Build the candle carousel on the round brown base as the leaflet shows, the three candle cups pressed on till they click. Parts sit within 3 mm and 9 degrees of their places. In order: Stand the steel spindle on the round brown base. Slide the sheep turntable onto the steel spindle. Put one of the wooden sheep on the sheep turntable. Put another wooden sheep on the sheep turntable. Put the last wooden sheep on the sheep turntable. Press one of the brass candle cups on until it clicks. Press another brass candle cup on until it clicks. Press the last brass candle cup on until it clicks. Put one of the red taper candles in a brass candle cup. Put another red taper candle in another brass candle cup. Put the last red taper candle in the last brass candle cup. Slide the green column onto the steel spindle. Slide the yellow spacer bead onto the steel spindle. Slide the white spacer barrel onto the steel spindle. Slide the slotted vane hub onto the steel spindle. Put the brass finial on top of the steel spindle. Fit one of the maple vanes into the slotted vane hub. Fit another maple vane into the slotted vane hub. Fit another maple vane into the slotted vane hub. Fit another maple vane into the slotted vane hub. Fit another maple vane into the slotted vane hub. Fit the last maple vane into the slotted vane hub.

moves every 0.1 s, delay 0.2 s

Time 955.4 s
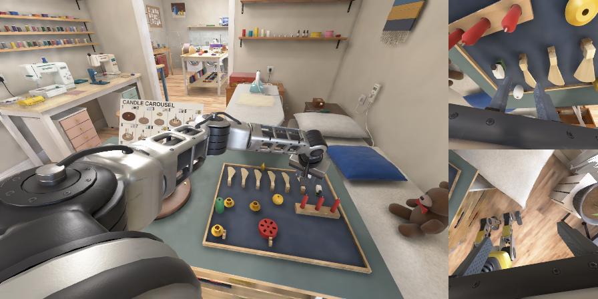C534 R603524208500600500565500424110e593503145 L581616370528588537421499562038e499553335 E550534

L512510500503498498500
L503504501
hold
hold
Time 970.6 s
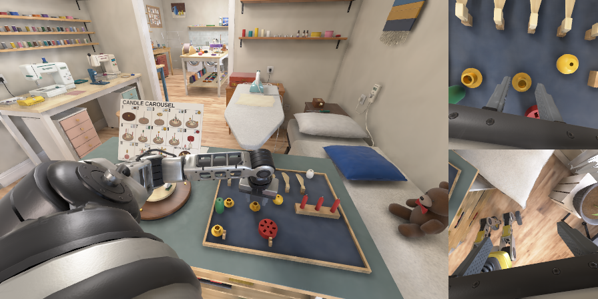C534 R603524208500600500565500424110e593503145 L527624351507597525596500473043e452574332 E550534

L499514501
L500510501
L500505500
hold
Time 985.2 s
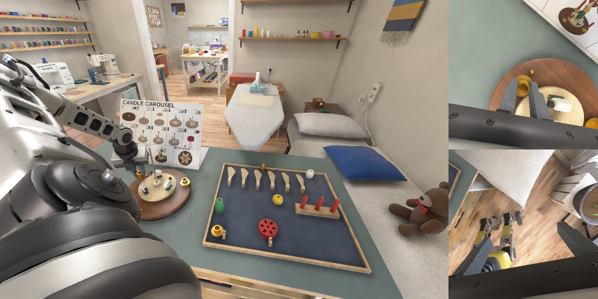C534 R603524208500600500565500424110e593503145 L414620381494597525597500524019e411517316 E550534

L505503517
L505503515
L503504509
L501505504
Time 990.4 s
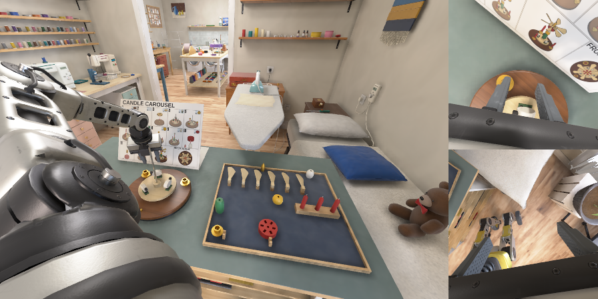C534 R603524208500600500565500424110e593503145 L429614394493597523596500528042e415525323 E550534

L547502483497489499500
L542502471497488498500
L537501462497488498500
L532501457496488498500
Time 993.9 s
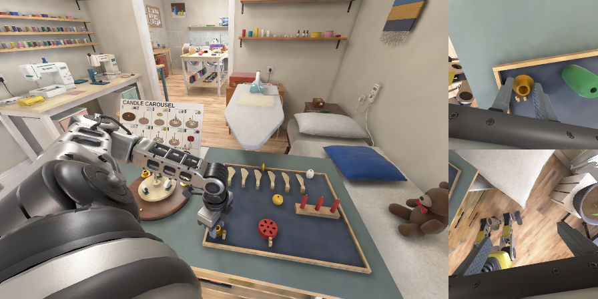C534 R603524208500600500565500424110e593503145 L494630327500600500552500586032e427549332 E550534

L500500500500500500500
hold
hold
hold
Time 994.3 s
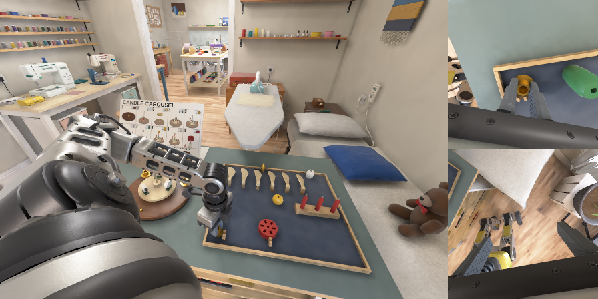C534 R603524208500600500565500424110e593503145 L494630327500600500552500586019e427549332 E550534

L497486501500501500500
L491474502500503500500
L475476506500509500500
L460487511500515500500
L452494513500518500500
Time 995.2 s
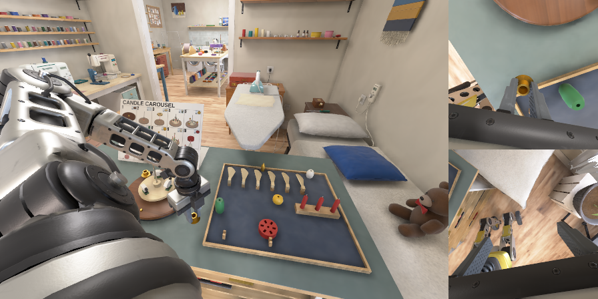C534 R603524208500600500565500424110e593503145 L471621333500600500575500566019e414520321 E550534

L451498513500519500500
L452498513500519501500
L453498513500518501500
L461500511500515501500
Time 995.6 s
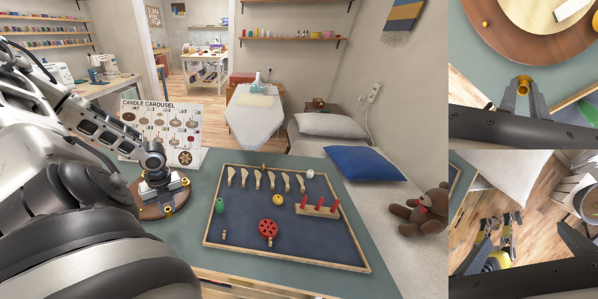C534 R603524208500600500565500424110e593503145 L452620338500600500588500547019e413509315 E550534

L472502508500512500500
L485502504500507500500
hold
hold
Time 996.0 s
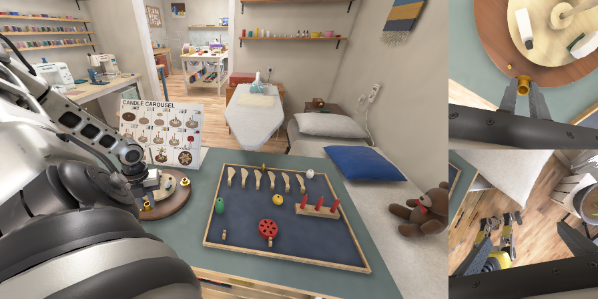C534 R603524208500600500565500424110e593503145 L435621342500600499597500525019e412505310 E550534

hold
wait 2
L500500499
hold
hold
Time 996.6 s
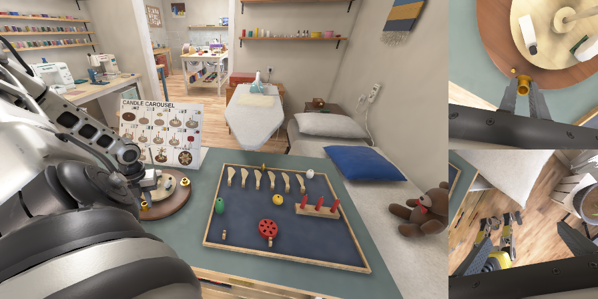C534 R603524208500600500565500424110e593503145 L435621342500600500597500525019e412505310 E550534

hold
L495502502
L489503503
L486504504
L487503503501500500500
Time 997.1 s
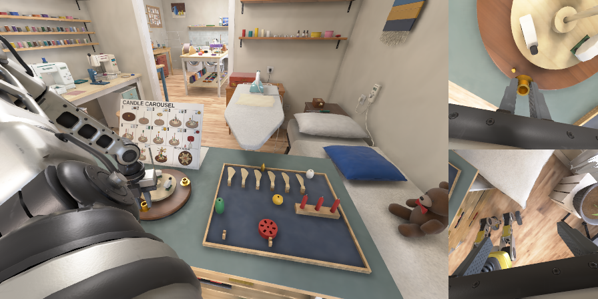C534 R603525208500600500565500424110e593503145 L433621343500600499597501525019e412506310 E550534

L492504502
L497505501
L500506501
L500506500
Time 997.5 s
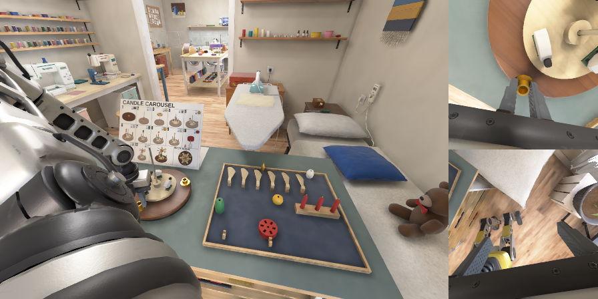C534 R603524208500600500565500424110e593503145 L429623344500600500597500525019e411507310 E550534

hold
hold
hold
L500505499
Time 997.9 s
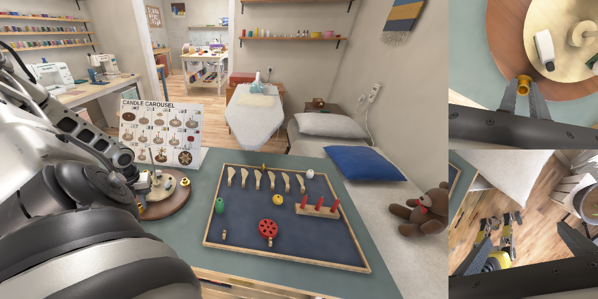C534 R603524208500600500565500424110e593503145 L429625344500600501597500525019e411508311 E550534

L500509499
L500510499
L500513499
L500513499
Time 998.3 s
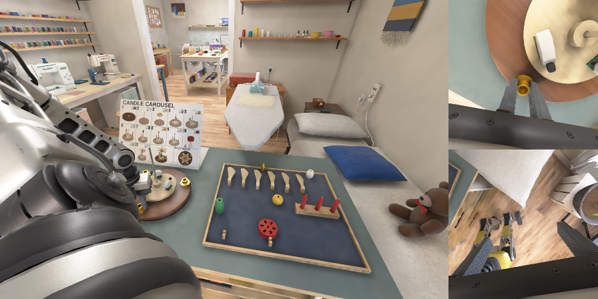C534 R603525208500600500565500424110e593503145 L428626344500600501597500525019e411508312 E550534

L501514499
hold
L501513499
L501508499
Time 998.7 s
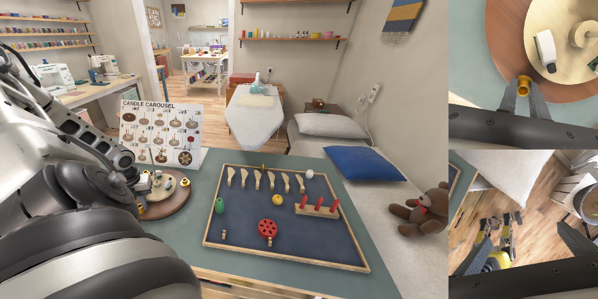C534 R603525208500600500565500424110e593503146 L428626345499600501597500525019e411509313 E550534

L501503499
L501499499
L501496499
L501495499
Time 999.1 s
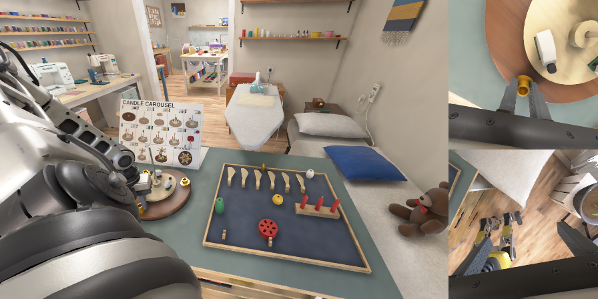C534 R603524208500600500565500424110e593503145 L429626344500600501597500525019e412508312 E550534

hold
hold
L501497499
L501500499500500500514
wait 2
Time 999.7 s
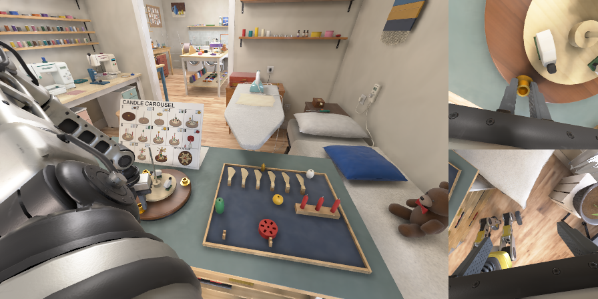C534 R603524208500600500565500424110e593503145 L429626344500600501597500525019e412508312 E550534

hold
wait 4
L499500501
hold
hold
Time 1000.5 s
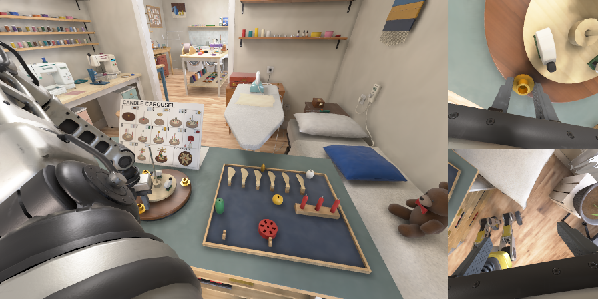C534 R603524208500600500565500424110e593503145 L429626344500600501597500525033e411509312 E550534

hold
L500485500
L502471500500501500500
L515465500501502500500
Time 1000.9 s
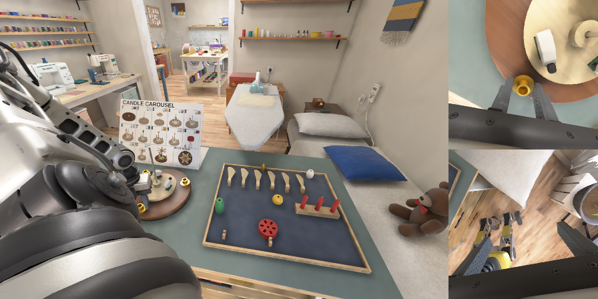C534 R603524208500600500565500424110e593503145 L429624344500600501597500525033e411507311 E550534

L529468500503503500503
L541476501504504501500
L548484502505505501500
L552489502505506500500
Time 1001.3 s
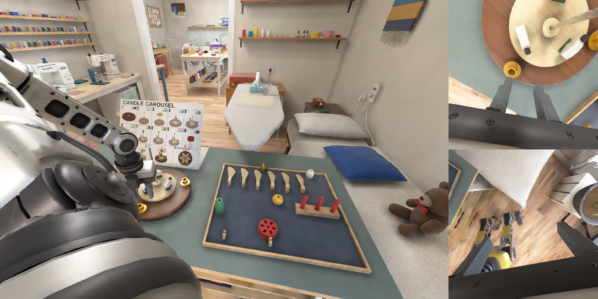C534 R603524208500600500565500424110e593503145 L439610344499600505598500521036e413499306 E550534

L553491502505506500500e503514516
L553495502506506501500
L554498503506506500500
L554501502505505500500
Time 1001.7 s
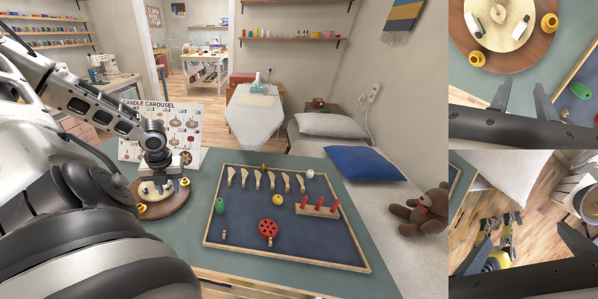C534 R603524208500600500565500424110e593503145 L462606346498599513599500512036e415504313 E550534

L553504502506505500500
L553506502506506500500
L553506502506506500500
L553505502506506500500
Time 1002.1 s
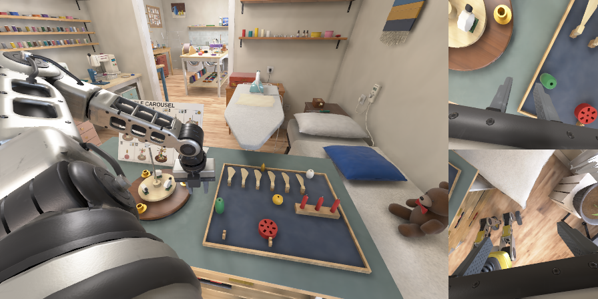C534 R603524208500600500565500424110e593503145 L485608347499598521600500503036e419527327 E550534

L554504502506506499500
L555503502506506499500e547561510
L555502501506506500500e552546508
L555500501506506500500
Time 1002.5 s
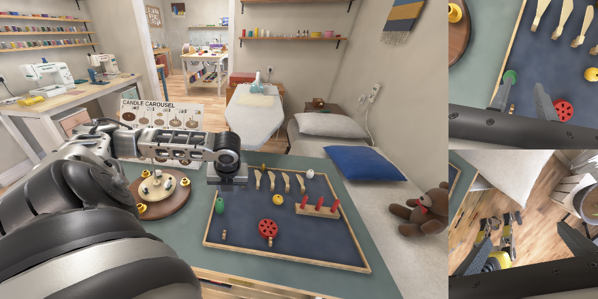C534 R603524208500600500565500424110e593503145 L508609348502596529600500495036e435558333 E550534

L554500501506506499500
L554500501506506499500
L554499501506506499500
L554499502506506498500
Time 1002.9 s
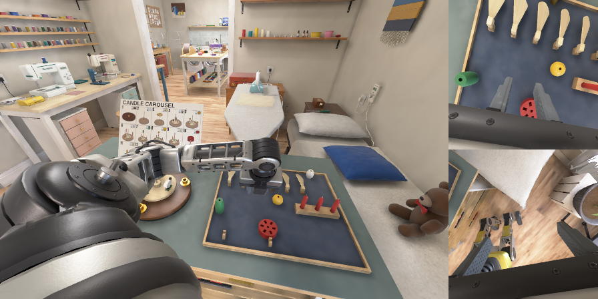C534 R603525208500600500565500424110e593503145 L532609349505593537599500486036e458571335 E550534

L554499502506506498500
L554500502505506498500
L552501501505506498500
L541504501505504498500
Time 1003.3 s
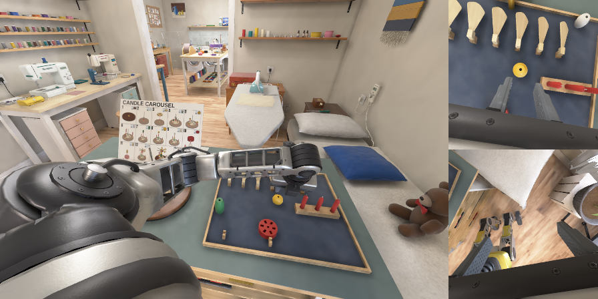C534 R603525208500600500565500424110e593503145 L552609350509590544598500478036e474573334 E550534

L528507501503503499500
L514506501501502499500
L505502500
hold
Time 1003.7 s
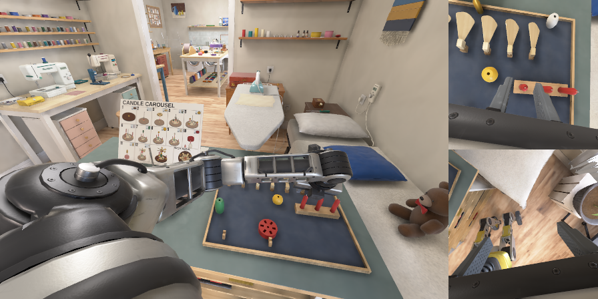C534 R603525208500600500565500424110e593503145 L568611351513587548596501473036e490573330 E550534

hold
L500510500500500500489
L500520500
L500526500
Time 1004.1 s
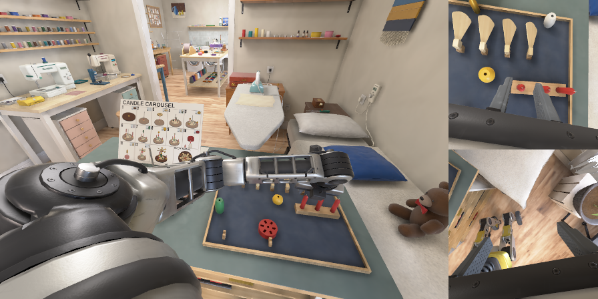C534 R603525208500600500565500424110e593503145 L568612351514587548596500473032e490573330 E550534

L500525500
L500522500
L500517500
L500510499
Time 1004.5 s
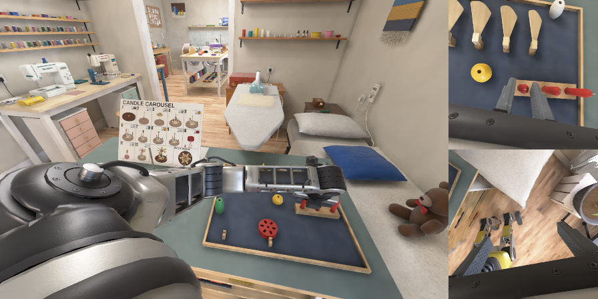C534 R603525208500600500565500424110e593503145 L569623351513587548596500473025e489577328 E550534

hold
hold
L500499501500500500474
hold
hold
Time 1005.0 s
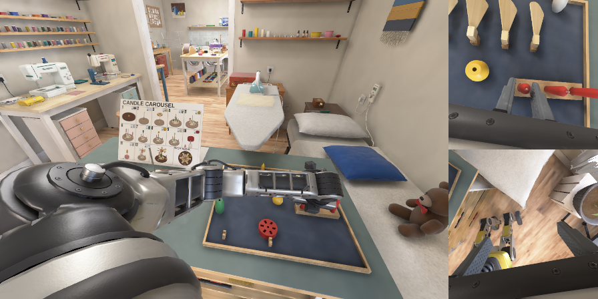C534 R603525208500600500565500424110e593503145 L569625350514587548596500473025e489578327 E550534

hold
hold
hold
hold
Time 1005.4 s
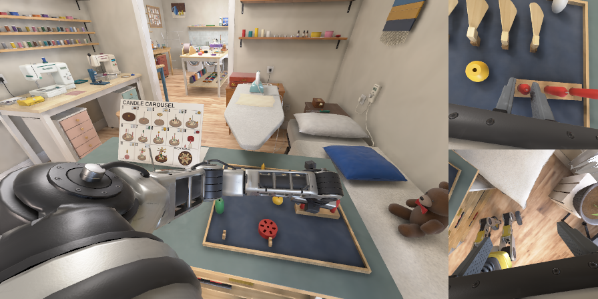C534 R603525208500600500565500424110e593503145 L569625351514587548596500473012e489577327 E550534

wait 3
L500491500
L498482500
L490476502
L479477504
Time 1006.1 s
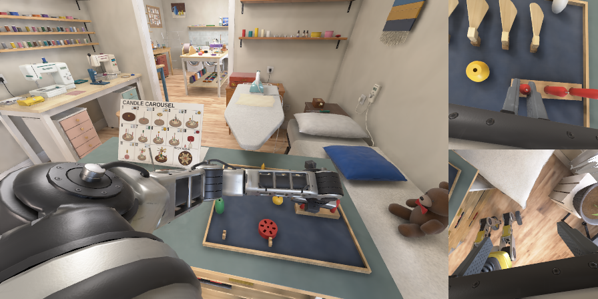C534 R603525208500600500565500424110e593503145 L569622351514587548596500473013e489576328 E550534

L465483507
L454491509
L449495511
L448496511
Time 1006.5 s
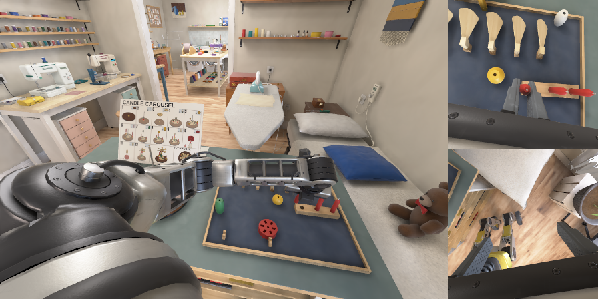C534 R603525208500600500565500424110e593503145 L557614353514587548596500473013e475574333 E550534

L448497511
L449498511
L449499510
L448499510
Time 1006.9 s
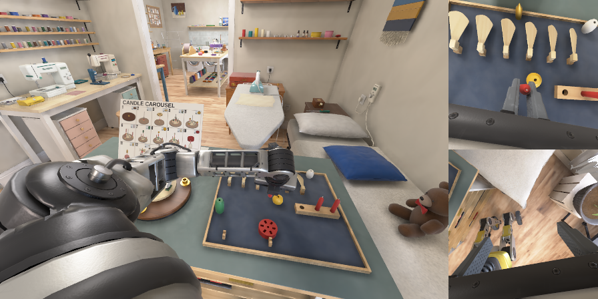C534 R603525208500600500565500424110e593503145 L535612357514587548596500473013e453568335 E550534

L448500511
L449500511
L449500511
L449499510
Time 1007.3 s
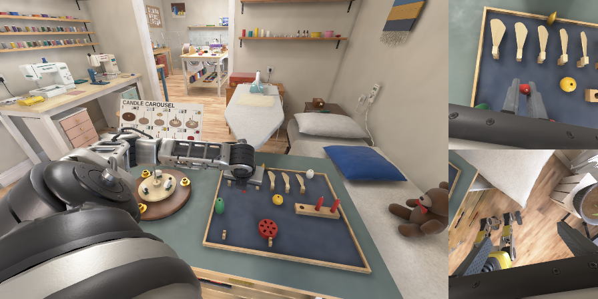C534 R603525208500600500565500424110e593503145 L515612361514587548596500473013e436557334 E550534

L448499510
L448499511
L449499511
L451499510
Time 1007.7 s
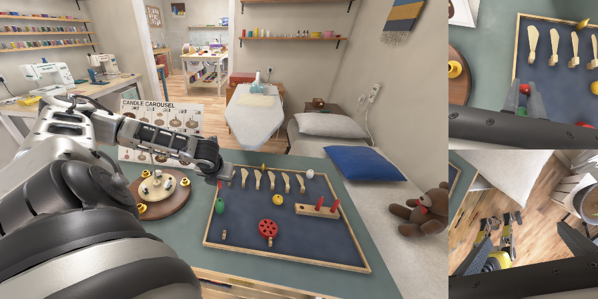C534 R603525208500600500565500424110e593503145 L490612366514587548596500473013e419528326 E550534

L457499509
L466499507
L481499504499500500500
hold
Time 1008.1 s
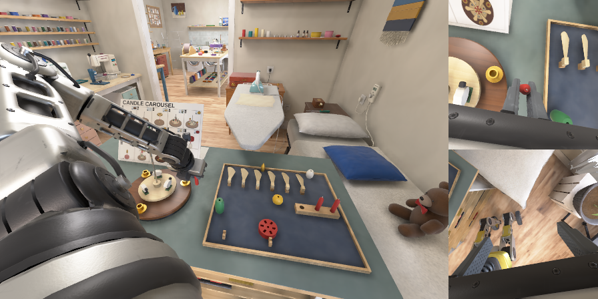C534 R603525208500600500565500424110e593503145 L471611369514587548596500473013e416512320 E550534

L500500500500500500500
hold
hold
L493501507
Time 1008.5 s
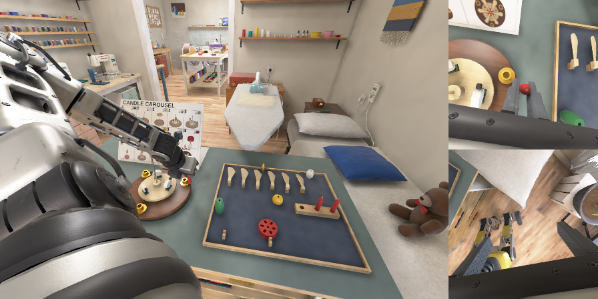C534 R603525208500600500565500424110e593503145 L467611370514587547596499473013e416511319 E550534

L487503515
L484503518
L485503516
L491504509
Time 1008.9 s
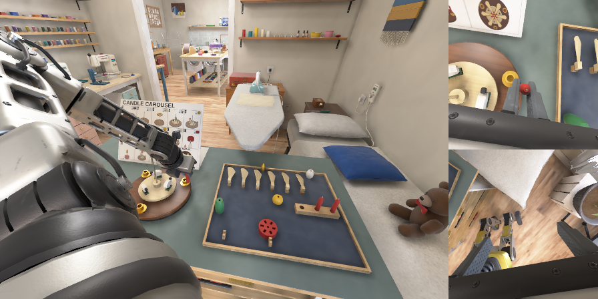C534 R603525208500600500565500424110e593503145 L464612374514587547596499473013e417510320 E550534

L497505503
L500506500
L500506500
hold
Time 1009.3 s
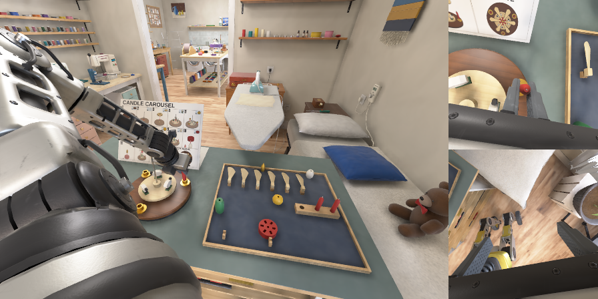C534 R603525208500600500565500424110e593503145 L461614377514587547596499473013e417512320 E550534

hold
hold
L500503500
L500505500
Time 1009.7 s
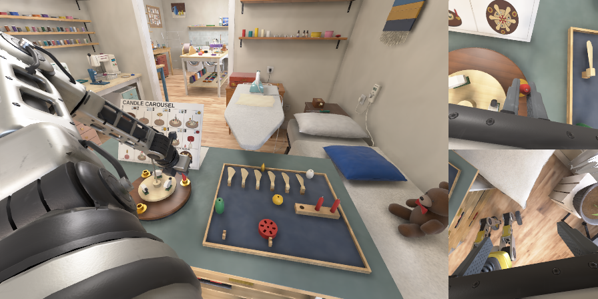C534 R603525208500600500565500424110e593503145 L461615377514587547596499473013e417512321 E550534

L500507500
L500506500500500500514
hold
L500501500
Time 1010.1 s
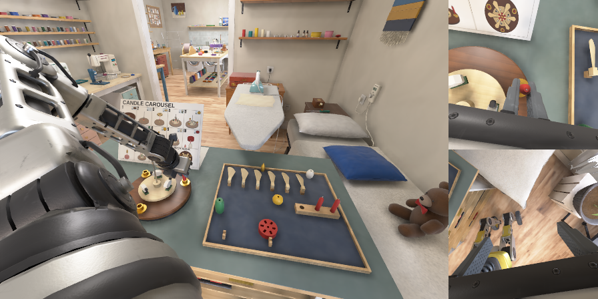C534 R603525208500600500565500424110e593503145 L461618377514587547596499473020e417515321 E550534

hold
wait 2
L500488500e497493494
L501474500e499480490
L505464499
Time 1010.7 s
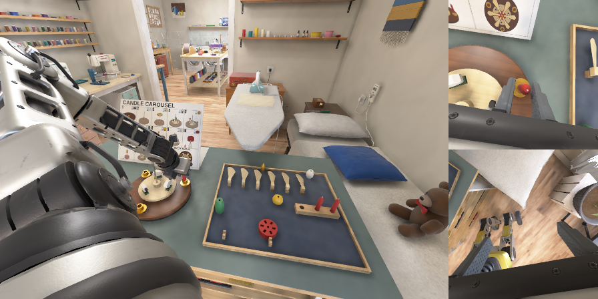C534 R603525208500600500565500424110e593503145 L461617377514587547596499473027e417514321 E550534

L511463497500500500504
L528476493
L544491489500500500504
L552501488
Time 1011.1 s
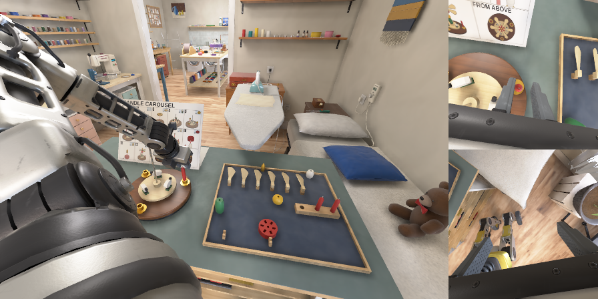C534 R603524208500600500565500424110e593503145 L463604377514587548596500473031e418504317 E550534

L553503488
L553503487
L553503487501500500503
L552503488
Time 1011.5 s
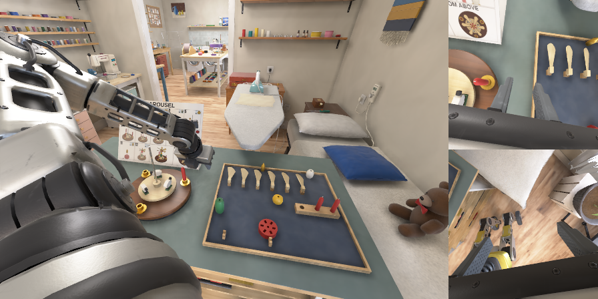C534 R603524208500600500565500424110e593503145 L484602372514587547596500473035e419516324 E550534

L551503489e532589511
L552504488
L554504487
L554504486
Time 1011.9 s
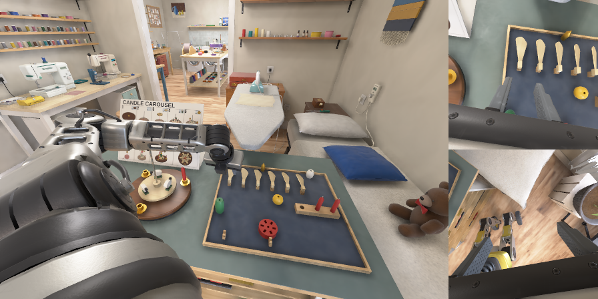C534 R603524208500600500565500424110e593503145 L506604367514587548596500473038e427551331 E550534

L553503486
L553503486
L553504487
L552504487
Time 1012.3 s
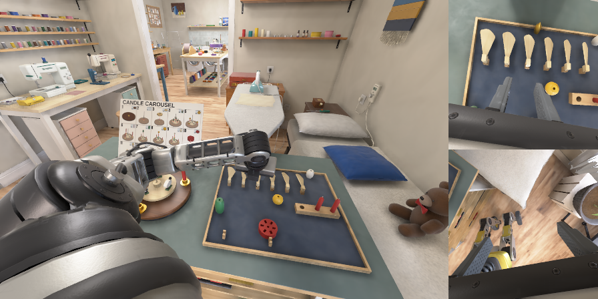C534 R603524208500600500565500424110e593503145 L529605362513587548596500473038e451571333 E550534

L552503487
L553503487
L553503487
L553503487
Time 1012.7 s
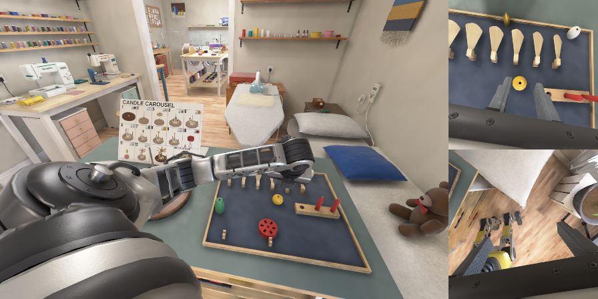C534 R603524208500600500565500424110e593503145 L555607356513587548596500473038e481577330 E550534

L552503487
L552503487
L550504488
L540507491
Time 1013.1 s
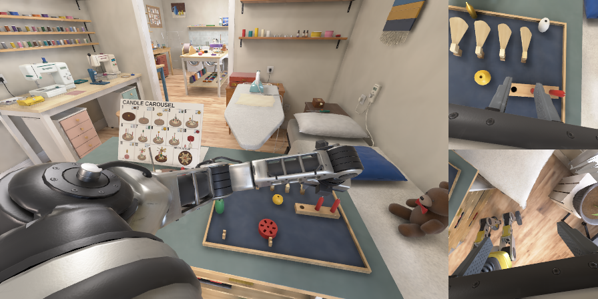C534 R603524208500600500565500424110e593503145 L577608350513587548596501473038e502574323 E550534

L527508494
L514506497
hold
hold
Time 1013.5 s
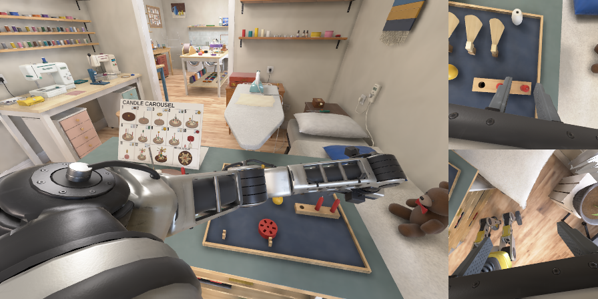C534 R603524208500600500565500424110e593503145 L592610347513587548596501473038e513570317 E550534

hold
hold
hold
L500511500500500500488
